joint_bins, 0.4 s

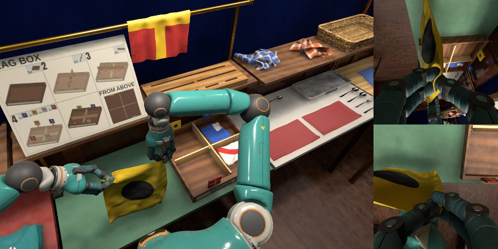R joints 124 67 -69 113 122 -99 164, 370 -125 1143, 0 2 -100, 8 -100 -2, 0, tips 0 -5 146, 12 2 147, -12 7 147. L joints 112 84 -67 127 125 -54 -115, 375 60 1145, 11 -67 -73, 99 -1 16, 0, tips 0 5 146, 12 -2 146, -12 -5 148. Torso joints 451. Base. Camera -85 40 1795, 61 -35 -71, -48 -88 2

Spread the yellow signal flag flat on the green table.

126 129 129 135 126 130 125 0 128 128 128 128 128 128 128 128 128 127 131 127 134 124 128 132 0 128 128 128 128 128 128 128 128 128 128 128 128 128
